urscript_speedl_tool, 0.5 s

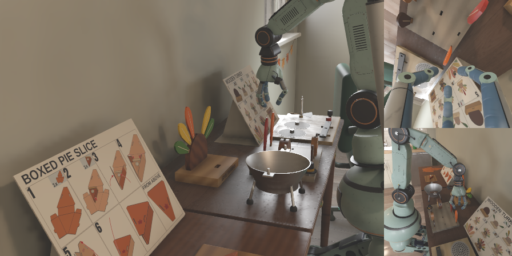R 281 363 1558, 7 98 19, -93 0 37, 44, tips 0 -30 147, 26 15 146, -26 15 147. Base. Camera 560, -1 28 96, 100 3 0

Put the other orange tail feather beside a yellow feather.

speedl(in_tool([0.025, -0.015, 0.099, 0.00, 0.00, -0.02]), a=5)
rq_move(208)
set_thumb([0.000, 0.022, 0.000])
set_index([-0.014, -0.007, 0.000])
set_middle([0.016, -0.010, 0.000])
set_base([0.000, 0.000, 0.000])
